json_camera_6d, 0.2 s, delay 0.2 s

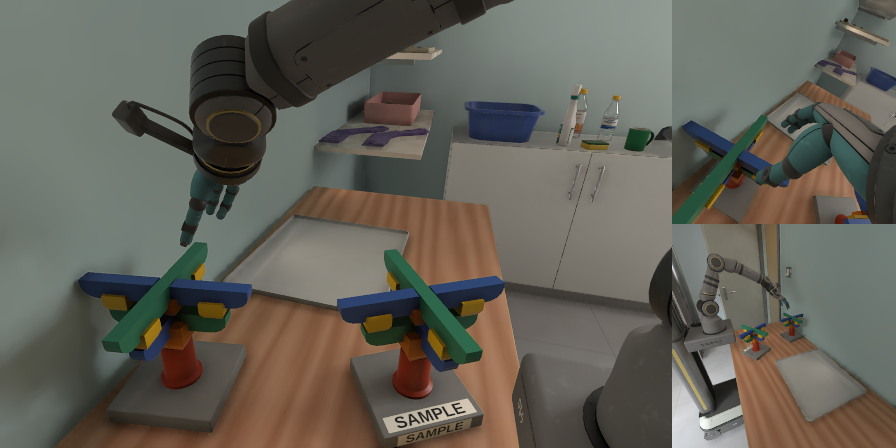R -162 -3 482, -44 80 41, 11 -41 91, 70, tips 13 -2 104, 18 80 106, 3 81 105. Base. Camera 492, 2 -91 -42
{"arm": {"position": [-0.162, -0.003, 0.482], "rotation": [-0.890, -0.446, -0.092, 0.112, -0.410, 0.905], "gripper": 0.070, "thumb": [0.013, -0.002, 0.104], "index": [0.018, 0.080, 0.106], "middle": [0.003, 0.081, 0.105]}, "base": [0.000, 0.000, 0.000]}

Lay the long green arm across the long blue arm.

{"done": true}
